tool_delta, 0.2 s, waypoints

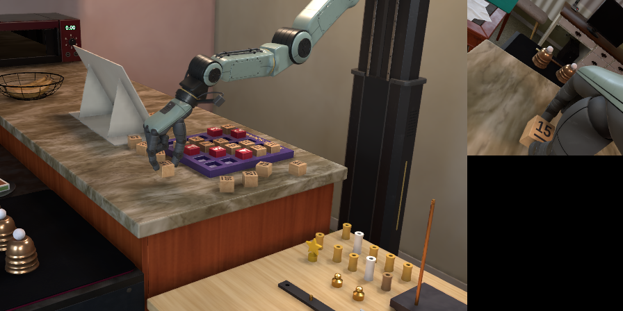R -159 527 1416, 0 100 0, -86 0 -52, 17, tips 19 31 149, 20 82 150, 8 52 79, -13 50 70. Base. Camera 585, 1 33 94, 100 -4 0

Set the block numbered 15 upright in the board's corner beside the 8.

R496497497500500500485t501506499i501494499m500500500r500500500 B500500500
